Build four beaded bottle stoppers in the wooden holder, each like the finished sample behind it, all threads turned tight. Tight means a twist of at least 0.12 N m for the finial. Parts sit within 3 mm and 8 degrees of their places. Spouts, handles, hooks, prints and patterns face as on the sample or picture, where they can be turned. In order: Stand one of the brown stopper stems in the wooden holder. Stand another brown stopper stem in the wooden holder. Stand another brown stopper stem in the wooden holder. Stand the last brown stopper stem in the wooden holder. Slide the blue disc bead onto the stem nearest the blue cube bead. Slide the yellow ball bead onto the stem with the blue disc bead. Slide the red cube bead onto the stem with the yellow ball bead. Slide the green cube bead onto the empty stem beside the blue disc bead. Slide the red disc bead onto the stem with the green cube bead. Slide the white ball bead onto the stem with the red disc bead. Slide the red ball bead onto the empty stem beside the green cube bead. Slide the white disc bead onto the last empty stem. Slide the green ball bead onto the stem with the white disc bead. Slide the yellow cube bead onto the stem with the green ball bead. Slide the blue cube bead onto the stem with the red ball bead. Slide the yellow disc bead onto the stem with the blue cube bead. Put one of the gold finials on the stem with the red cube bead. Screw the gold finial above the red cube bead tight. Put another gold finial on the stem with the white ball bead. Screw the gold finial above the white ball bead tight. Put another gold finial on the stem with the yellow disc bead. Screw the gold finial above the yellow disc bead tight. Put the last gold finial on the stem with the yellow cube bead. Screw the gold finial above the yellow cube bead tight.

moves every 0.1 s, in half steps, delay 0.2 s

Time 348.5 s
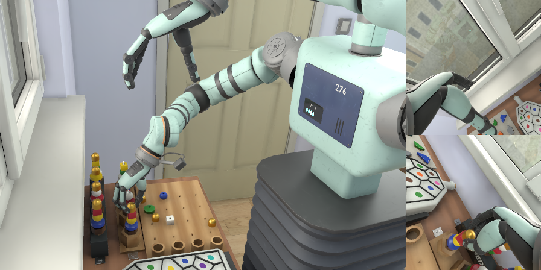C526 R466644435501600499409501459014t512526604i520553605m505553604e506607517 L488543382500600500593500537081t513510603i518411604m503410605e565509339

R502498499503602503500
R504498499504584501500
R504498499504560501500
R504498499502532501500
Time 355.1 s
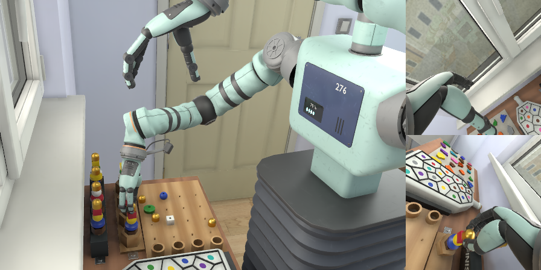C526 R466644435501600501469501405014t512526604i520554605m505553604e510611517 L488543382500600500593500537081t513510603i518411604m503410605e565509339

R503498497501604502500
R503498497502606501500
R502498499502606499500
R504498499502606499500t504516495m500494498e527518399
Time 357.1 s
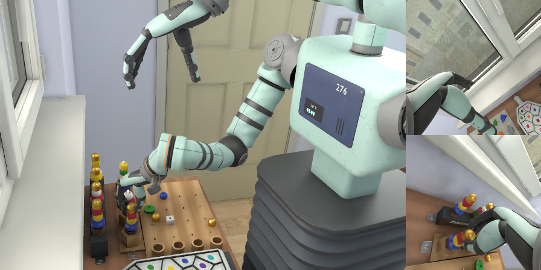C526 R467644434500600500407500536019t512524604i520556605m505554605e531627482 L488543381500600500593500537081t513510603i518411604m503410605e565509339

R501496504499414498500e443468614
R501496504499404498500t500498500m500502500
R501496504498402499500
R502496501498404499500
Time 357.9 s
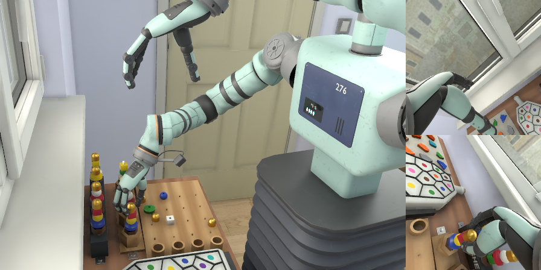C526 R467645435500600501440501420026t512520604i520559605m505559605e511611519 L488543382500600500593500537081t513510603i518411604m503410605e565509339

R500494500499404498500e465472472
R500494500498404499500
R499496498498404499500
R501496498498404501500
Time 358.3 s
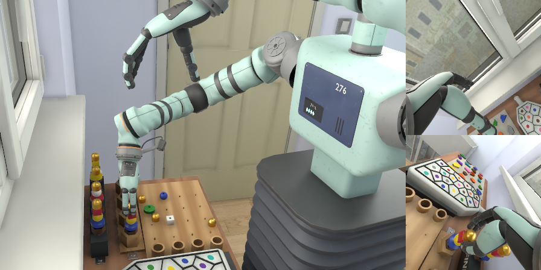C526 R466645435500600501509501400027t513520604i520559605m506559606e503602519 L488543382500600500593500537081t513510603i518411604m503410605e565509339

R501494498500406500500
R501494498500424500500
R502494499500446500500
R502496501501472502500
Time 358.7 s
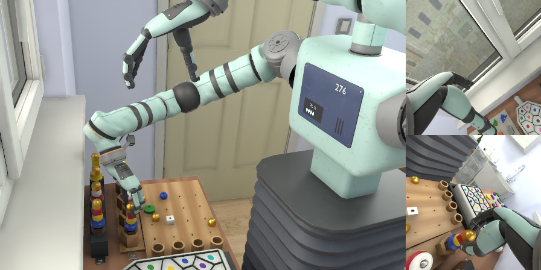C526 R466644435501600500575499434027t513519604i520559605m506559606e495596501 L488543382500600500593500537081t513510603i518411604m503410605e565509339

R502496501501492502500
hold
R502498501502500499500
R502498499
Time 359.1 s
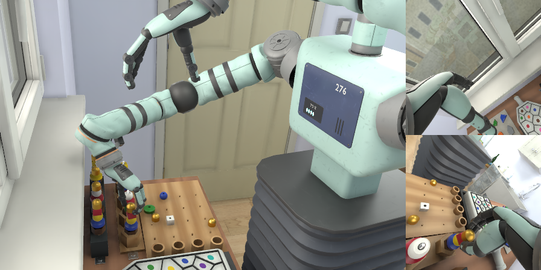C526 R466644435500600500583500445027t513519604i520559605m506559606e494594498 L488543382500600500593500537081t513510603i518411604m503410605e565509339

hold
Rt500502500i500497500m500497500
Rt500504500i500495500m500494500
Rt500504500i500495500
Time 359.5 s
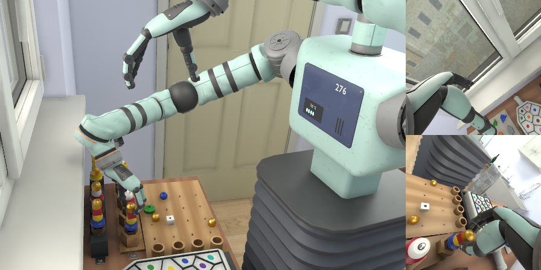C526 R466644435500600501583500445026t513520604i520558605m506559606e494594498 L488543382500600500593500537081t513510603i518411604m503410605e565509339

Rt500504500i500496500
Rt500504500
Rt500505499i499497499m499496498
Rt501512497i498493498m499492497
Rt502517494i498491497m499490496
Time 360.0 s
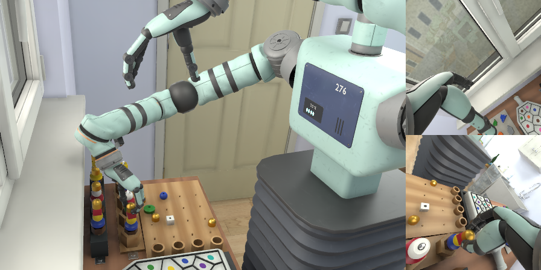C526 R466644435500600501583500445018t513523604i521554606m506554606e494594498 L488543382500600500593500537081t513510603i518411604m503410605e565509339

R502496501500502500500m500492497
R502496501500516500500t501514496
R502496501500532500500t500510497i499493498m500495498
R504496501500548500500
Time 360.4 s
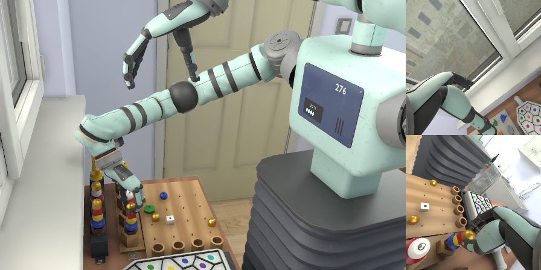C526 R466644435500600501583500444015t513525604i520553605m505552605e494594498 L488543382500600500593500537081t513510603i518411604m503410605e565509339

R504496501498564501500t500509498i500494499m500495499
R503498503499584502500
R503498503501598502500t501511497i499494498m500495498e536528569
R502498501500602500500t502510497i499495498
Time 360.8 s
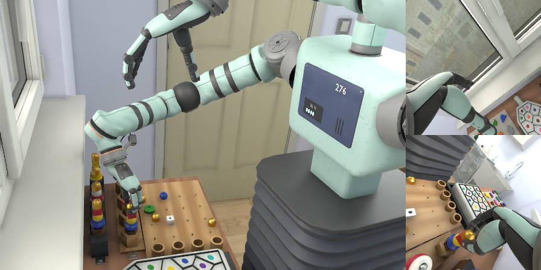C526 R466644435500600501558500418015t512524604i520553605m505552605e497597508 L488543382500600500593500537081t513510603i518411604m503410605e565509339

R502498499500604500500t502508498i499496499m500496499
R504498499500604500500t502507498i499497499m500497499e532528526
R504498499498604501500t501508498
R504498499499606502500t501507498
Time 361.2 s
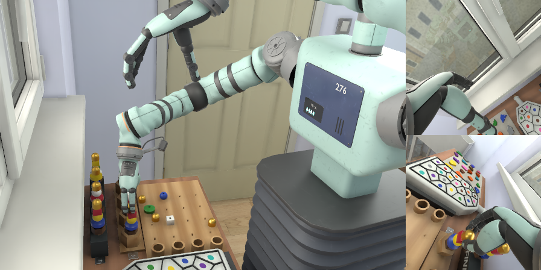C526 R466644435501600501485502401016t512524604i520552605m506552605e503602521 L488543382500600500593500537081t513510603i518411604m503410605e565509339

R502498499501604502500t501508498e536558452
R502498499502606501500t501509498i500495499
R502498499502606501500t501510497m499496498
R501498498502606501500t501511497
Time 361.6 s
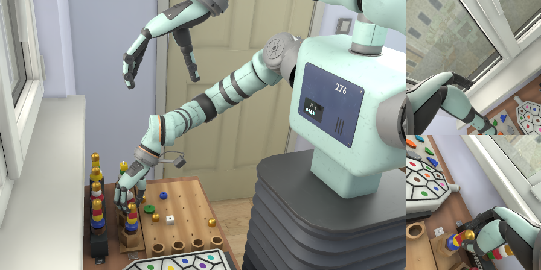C526 R466644435501600499413501450016t513524604i520553605m506552605e513616513 L488543382500600500593500537081t513510603i518411604m503410605e565509339

R503498497502602501500t501510497
R506498498504584501500t502509498
R506498500504560501500
R504498501504532501500
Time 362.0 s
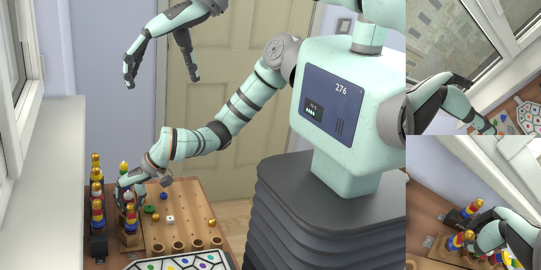C526 R466644435501600498401501517015t512524604i521552606m505552605e522624494 L488543382500600500593500537081t513510603i518411604m503410605e565509339

hold
Rt502507498i499496498m500497499
R502498501500500500500t502505499i499497499
Rt502504499i499498499m500498499
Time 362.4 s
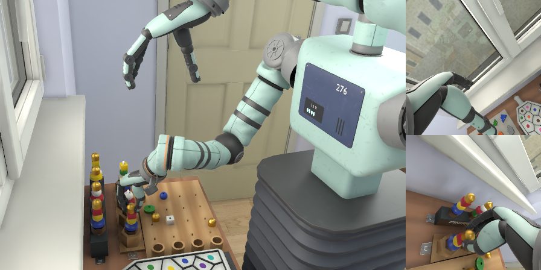C526 R466644435500600500410500544016t512524604i521552606m505552605e528625483 L488543381500600500593500537081t513510603i518411604m503410605e565509339

Rt501502500i500499500m500499500
R502498499500498500500t499500500i500501500m500501500
R502498501500492500500t500499500m500501500e489496513
R502498501500486500500t500498500i500502500m500502500e484496523
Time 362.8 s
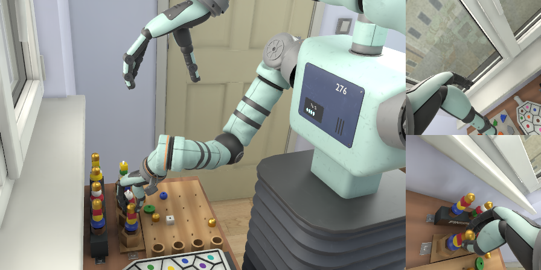C526 R466645435500600500410500544017t512523604i521553605m505552605e528625483 L488543381500600500593500537081t513510603i518411604m503410605e565509339

R501498502500470500500t500498500i500503500m500503500
R501496502500450500500t500496500i500504500m500504500
R501496504499426498500t500498500i500505500m500504500
R501496504499408498500t501499500m500503500e441456614
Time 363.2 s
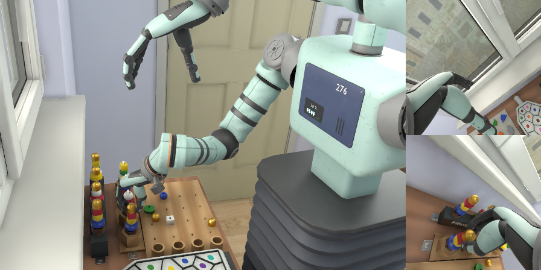C526 R466645434500600501404500527022t512521604i521556605m505555605e525625488 L488543381500600500593500537081t513510603i518411604m503410605e565509339

R501496504498400499500i500502500
R501496502498402499500
R501494502498420501500i499500500
R501494502498442501500
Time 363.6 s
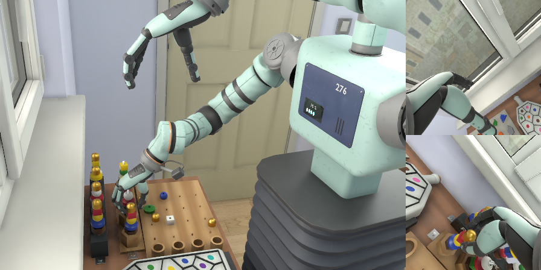C526 R466645435500600501409501460027t512520604i521560605m505559605e514617511 L488543382500600500593500537081t513510603i518411604m503410605e565509339

R502494499498468499500
hold
hold
R502496499500500500500
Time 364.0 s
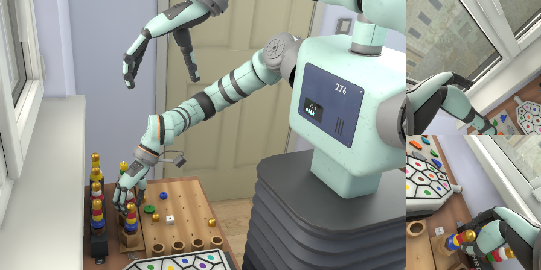C526 R466644435500600500429500430027t513520604i520560605m505559605e509609520 L488543382500600500593500537081t513510603i518411604m503410605e565509339

Rt500503500i500497500m500497500
Rt500505500i500495500m500495500
Rt500505500i500495500m500495500
Rt500504500i500495500m500495500
Rt500500499i500499500m500499500
Rt501513496i499494498m500494497
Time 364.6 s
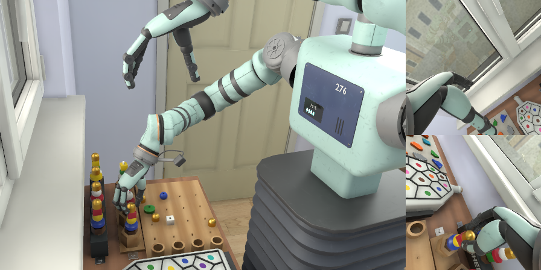C526 R466644435500600500429500429020t513523604i520556605m505555605e509609520 L488543382500600500593500537081t513510603i518411604m503410605e565509339

Rt503525490i499489495m500489494
Rt503529487i498486495m499486493
R502498501500502500500t503525490i498489496m499487494
R502498499500514500500t502522492
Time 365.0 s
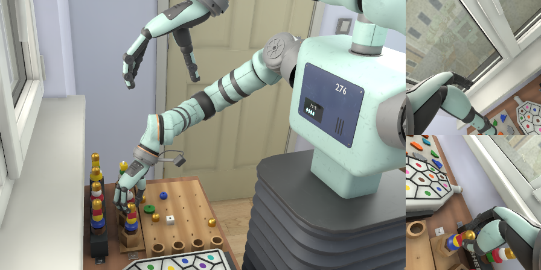C526 R466644435500600500429500430015t513526604i520552605m505554605e509609520 L488543382500600500593500537081t513510603i518411604m503410605e565509339

R502496499500526500500t502521492m500488495
R502496499500542500500t502520492i499490496m501489495
R502498499502558501500t502518493i499491497m501490496
R502498499502574501500t502519493i499490497m500489496
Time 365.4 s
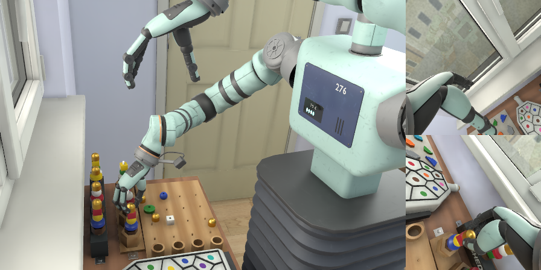C526 R466644435501600500420500440014t513527604i519553605m504553605e511612517 L488543382500600500593500537081t513510603i518411604m503410605e565509339

R502498499500586500500t503521492i498490497m499488495
R502498499501592502500t503523491i498489496m499487494
R502498499502590501500t504521491i498490496
R504498499502574501500t504520493i498491497m500488495
